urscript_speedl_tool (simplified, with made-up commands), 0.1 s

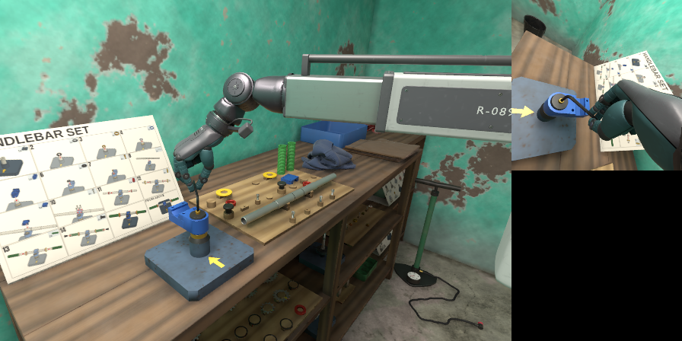R -133 274 619, -3 99 10, -96 0 -29, 0, tips 15 39 122, 24 55 121, 7 55 122, -8 28 65, -17 31 57. Base. Camera 433, 1 36 93, 100 -2 0

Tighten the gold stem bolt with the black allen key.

speedl(in_tool([0.006, -0.045, -0.001, 0.06, 0.00, 0.59]), a=5)
rq_move(255)
set_thumb([0.000, 0.000, 0.000])
set_index([0.000, 0.000, 0.000])
set_middle([0.000, 0.000, 0.000])
set_ring([0.000, 0.000, 0.000])
set_little([0.000, 0.000, 0.000])
set_base([0.000, 0.000, 0.00])
